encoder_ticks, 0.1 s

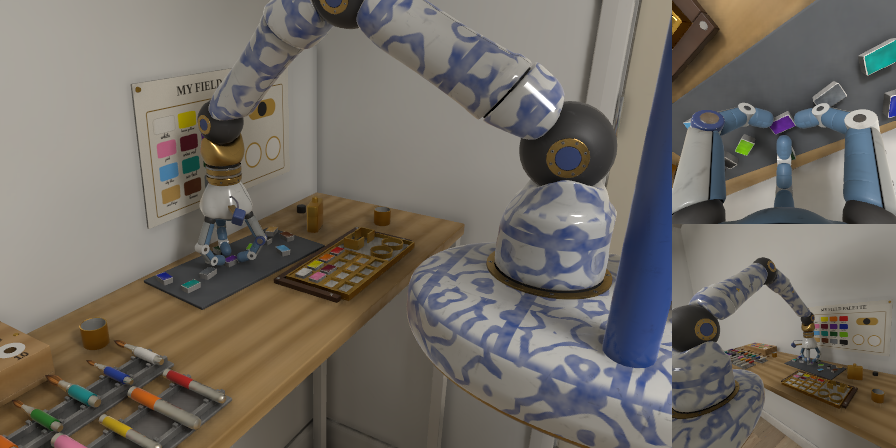R joints -14 52 -14 85 16 45 -31, 595 38 15, 0 0 -100, 91 42 0, 27, tips 0 -22 133, 19 10 132, -19 11 132. Torso joints 531. Base. Camera -77 761 474, 49 -79 -37, -85 -53 1
1893,2640,1885,3014,2226,2560,1690,27,0,-22,133,19,10,132,-19,11,132,531,0,0,2048

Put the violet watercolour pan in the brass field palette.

1894,2643,1886,3014,2227,2557,1690,24,0,-19,132,17,9,132,-17,10,132,531,0,0,2048
